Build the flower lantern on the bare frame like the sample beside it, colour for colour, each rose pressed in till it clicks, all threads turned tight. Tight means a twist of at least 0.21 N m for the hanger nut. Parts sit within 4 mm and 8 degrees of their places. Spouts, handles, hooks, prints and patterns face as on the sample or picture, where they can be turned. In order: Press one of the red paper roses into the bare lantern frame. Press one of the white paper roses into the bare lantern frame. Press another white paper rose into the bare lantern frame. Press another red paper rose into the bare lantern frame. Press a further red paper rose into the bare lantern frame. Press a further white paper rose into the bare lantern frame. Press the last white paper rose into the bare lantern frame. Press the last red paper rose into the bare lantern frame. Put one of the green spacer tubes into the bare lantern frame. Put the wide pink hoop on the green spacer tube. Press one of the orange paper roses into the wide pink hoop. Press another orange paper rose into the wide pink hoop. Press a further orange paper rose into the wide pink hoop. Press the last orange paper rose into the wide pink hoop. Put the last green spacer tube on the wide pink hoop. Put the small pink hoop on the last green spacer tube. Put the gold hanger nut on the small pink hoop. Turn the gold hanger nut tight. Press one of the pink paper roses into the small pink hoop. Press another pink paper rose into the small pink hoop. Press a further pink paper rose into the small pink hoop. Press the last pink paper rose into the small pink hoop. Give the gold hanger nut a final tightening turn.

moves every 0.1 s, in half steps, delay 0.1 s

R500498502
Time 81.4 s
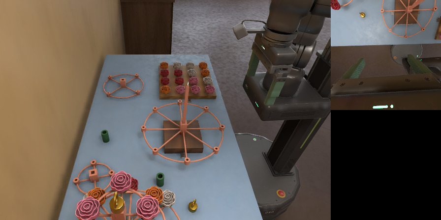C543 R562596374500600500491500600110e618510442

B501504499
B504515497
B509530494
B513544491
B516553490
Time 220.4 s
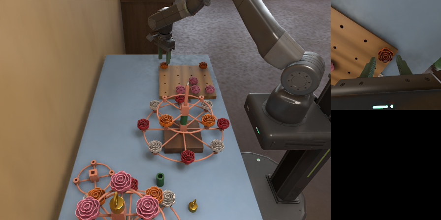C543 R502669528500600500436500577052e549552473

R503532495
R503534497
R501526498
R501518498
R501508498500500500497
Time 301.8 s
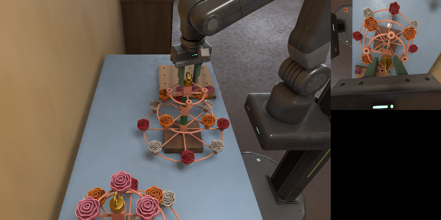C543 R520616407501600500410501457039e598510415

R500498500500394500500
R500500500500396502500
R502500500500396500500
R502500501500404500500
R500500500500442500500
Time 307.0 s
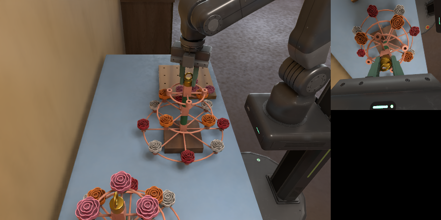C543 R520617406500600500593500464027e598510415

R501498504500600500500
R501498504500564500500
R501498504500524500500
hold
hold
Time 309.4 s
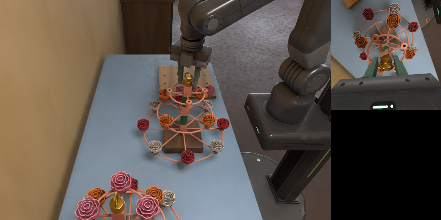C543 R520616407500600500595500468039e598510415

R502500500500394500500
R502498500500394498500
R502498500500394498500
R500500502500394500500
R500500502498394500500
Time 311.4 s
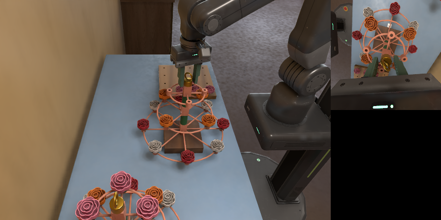C543 R520616407500600500411500455039e598510415

R500500500500442500500
R500498500500480500500
hold
R502500501498500500479
hold
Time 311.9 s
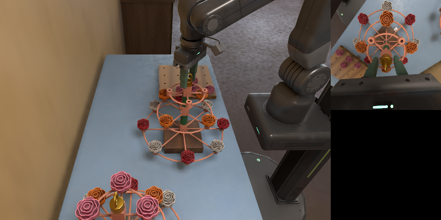C543 R519616407500600501439501420039e598510415

hold
R502498501502500500500
hold
hold
R504498501502546500500
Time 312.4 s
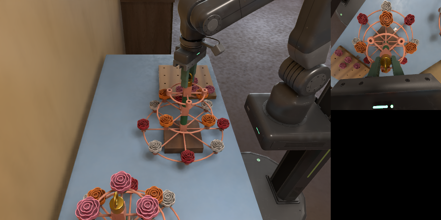C543 R519617406500600500440500420027e598510415

R504498501502590500500
R504498501502608500500
R504498501502610500500
R504498501501612498500
R504498501500612498500
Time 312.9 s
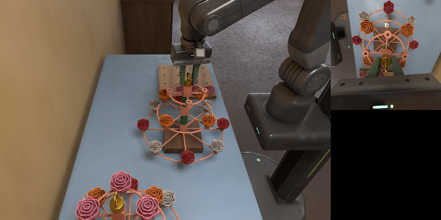C543 R520617407500600500401500490027e598510415

R502498501500612500500
R502498500500472500500
hold
hold
hold
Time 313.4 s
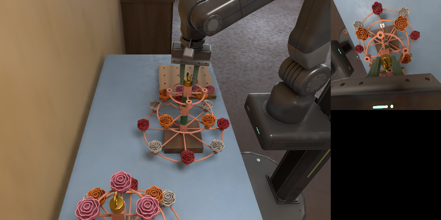C543 R520617407500600500400500509027e598510415

hold
R502500500500500500516
hold
hold
hold
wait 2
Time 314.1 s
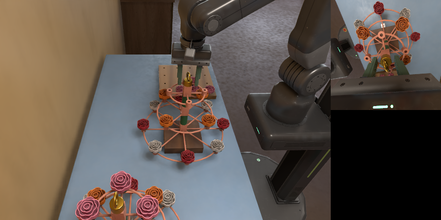C543 R520617406500600500400500508043e598510415

R500490502500500500509
R500466502
R502452508500502500500
R504468526500508500500
R503500547500514500500
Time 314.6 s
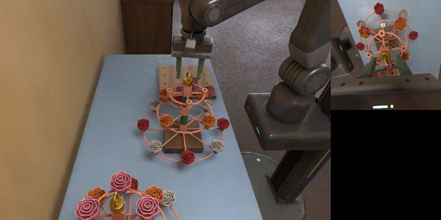C543 R520610408500600500400500509052e601509416

R502536567500520500500
R502560580500524500500
R504570585500526500500
R504570585500526500500
R503568583500526500500
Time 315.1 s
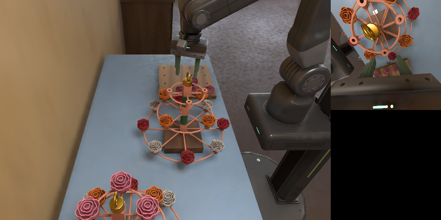C543 R520623427500600500404500529052e596510419

R503568583502526501500
R503570583502526501500
R505570583502526500500
R505570583500526500500
R503570582500526500500
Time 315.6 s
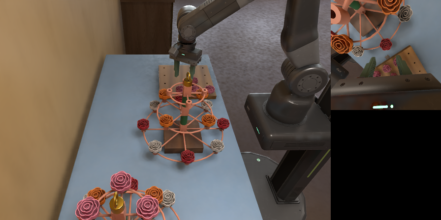C543 R521642449501600500414501552052e581515426

R503570582502526500500
R504572577502526501500
R505574573502526501500
R503572563500524500500
R502560543500518500500
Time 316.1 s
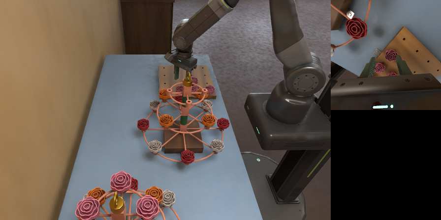C543 R521661470500600500429501571052e564525439

R501542522502512501500
R502518508502506501500
R504504501
hold
hold
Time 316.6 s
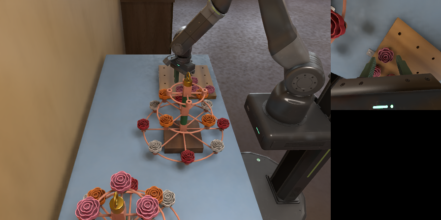C543 R521669475500600500435500576052e557531445

R500498498
hold
R501498496
R501498496
hold
hold
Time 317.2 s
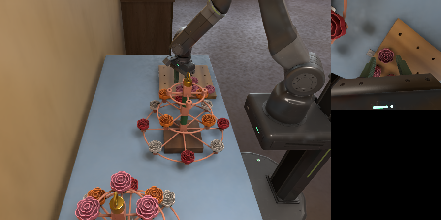C543 R521669475500600500435500576052e557531445

R502516500500500500497
R502532501500502500500
R502534501
R502526500
R501516498500500500497
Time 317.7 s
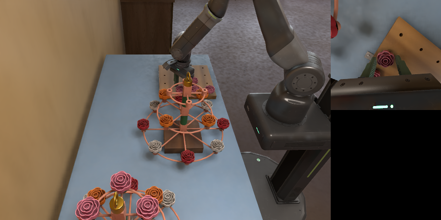C543 R521675475500600500436500576049e554534446

R501508498
R502502500500500500497
R502500500
R502500500500500500497
hold
hold
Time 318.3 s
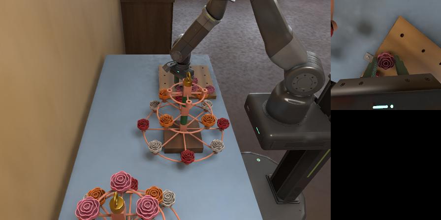C543 R521677475501600500436501576041e552536447

R501500498500500502497
hold
R502500500500500500500
hold
hold
hold
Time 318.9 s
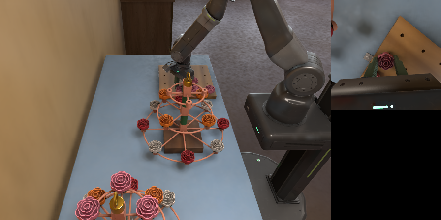C543 R521677475500600500436500576039e552536447

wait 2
R502472500
R499442496
R492418481
R481412463
R470414443
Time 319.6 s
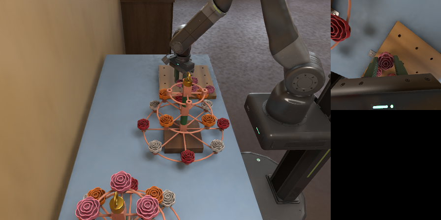C543 R520664473500600500436500576039e558529443

R463424429
R457432422
R454434420
R454436420
R456438418
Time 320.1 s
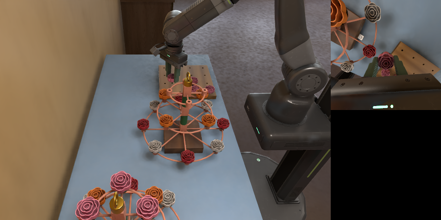C543 R508645453500600500436500576039e568521430

R456440418
R458438417
R462436417
R470436415
R482434414
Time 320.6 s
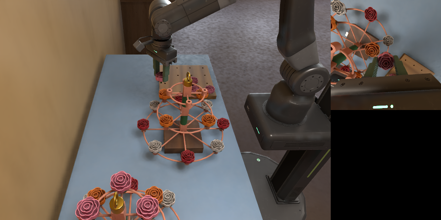C543 R497628431500600500436500576039e573518420

R498432412
R517434414
R534438418
R554444424
R570450430
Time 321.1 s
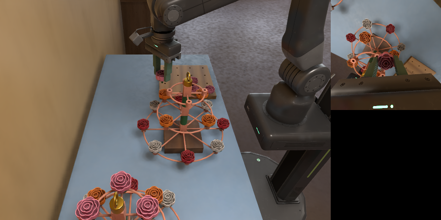C543 R500611408500600500436500576039e583514413

R579456436
R578466440
R563486452
R542504469
R519508485
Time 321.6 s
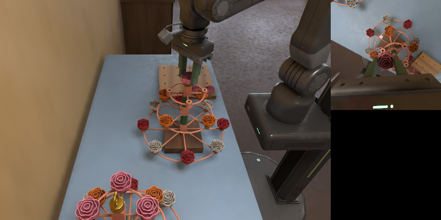C543 R519603393500600500436500576039e601509413

hold
hold
hold
R502500501
hold
R500516502
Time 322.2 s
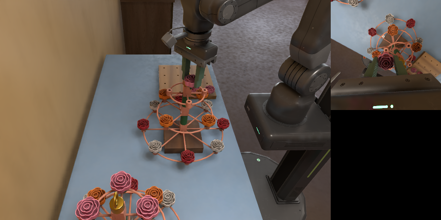C543 R520604391500600500436500576039e602509413

R500550502500498502500
R500564502
R500552502
R500534502500500500494
R502526501
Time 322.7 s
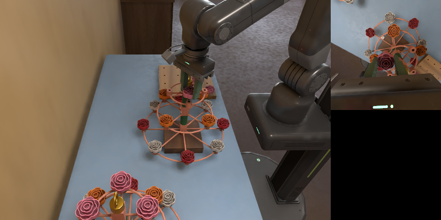C543 R520616392500600500435500576040e598510411

R502518500
R500512500
R502510501
R502516501
R502520501
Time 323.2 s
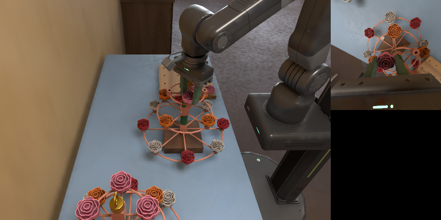C543 R520620392500600500435500576042e595511410

R502528501
R500530502
hold
hold
R500516502
R500504502500500500510
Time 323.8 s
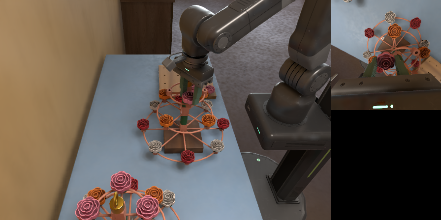C543 R520620392499600500435500576042e595511410

R500500502
hold
hold
R502494500
R502470500
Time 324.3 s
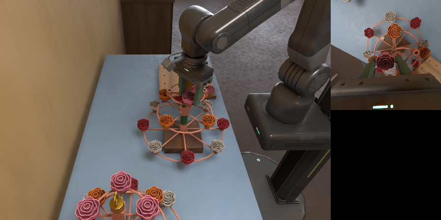C543 R520621392500600500435500576052e595511410

R497446505
R482436527
R462444550
R446478568
R439516580
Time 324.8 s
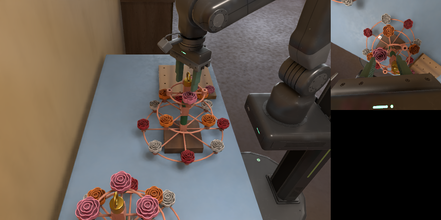C543 R516608397499600500435500576052e598510413

R440540586
R451550588
R472558591
R493562592
R515562591
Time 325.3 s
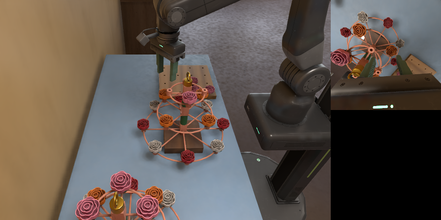C543 R502618419500600500435500576052e583514416

R531564587
R544562582
R553562578
R561560574
R565560573
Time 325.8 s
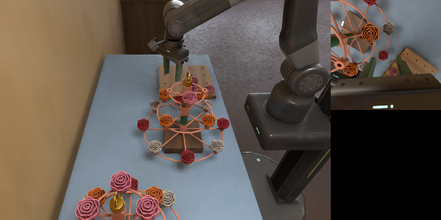C543 R510635442499600500435500576052e578516424

R566558571
R566558571
R564560571
R562564570
R558566564
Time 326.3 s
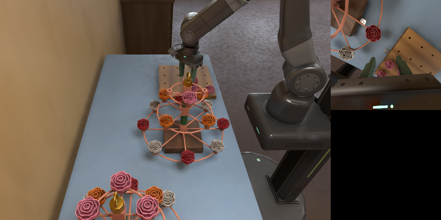C543 R527652462499600499435500576052e574518434

R555566557
R541558542
R524546525
R512526509
R505508503
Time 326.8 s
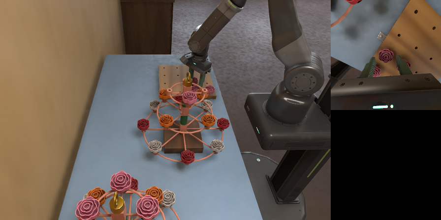C543 R538668475499600500435500576052e565526446

hold
hold
R499516496502502500497
R499532496501502498500
R499534496
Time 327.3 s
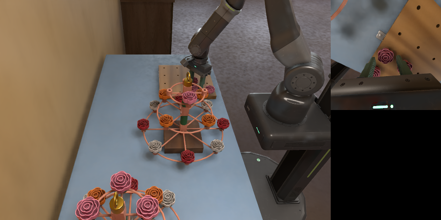C543 R539672476500600501435499576052e563527447

R501526498
R502516500500500500497
R502508500
R502502500500500502497
hold
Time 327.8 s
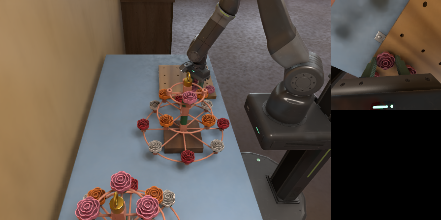C543 R539677476501600500435500576044e558532449

R501500498500500500497
hold
hold
R502500500500500500497
hold
hold
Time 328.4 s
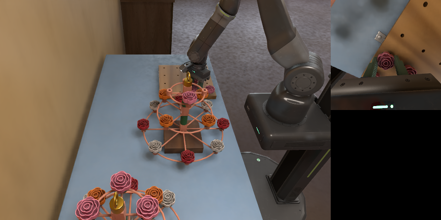C543 R539677475501600500435500576040e558532449

hold
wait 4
R502472500
R499444496
R490420486
R477410473
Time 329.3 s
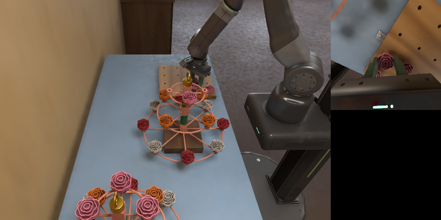C543 R538669475501600500435500576039e562528447

R461412458
R450420446
R443426442
R443430440
R442432438
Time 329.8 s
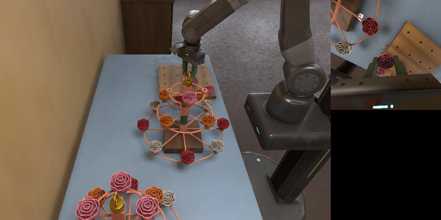C543 R526647462501600501435500576039e576518434

R442432436
R442432436
R444434435
R449432432
R452432429
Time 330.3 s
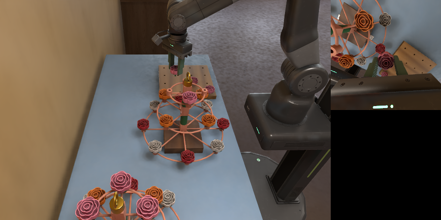C543 R511629445501600501436500576039e581515425

R460432425
R469432421
R484432415
R496436413499500502500
R508442412
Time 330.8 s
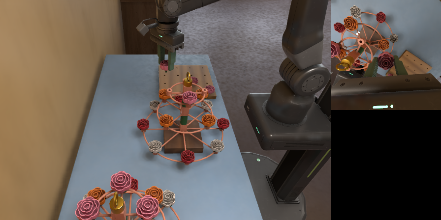C543 R502611424500600501435500576039e585513418

R515452414
R515476433
R510498455
R505504478
R503502493
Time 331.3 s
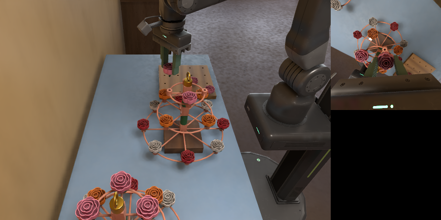C543 R505604406500600501435499576039e591512414

hold
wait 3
R502500501
R503500503
hold
hold
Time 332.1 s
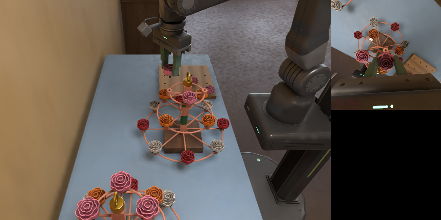C543 R505605406500600500435500576039e591512414

hold
R502532500
R501562498500500498500
R501562498
R502542500500500500494
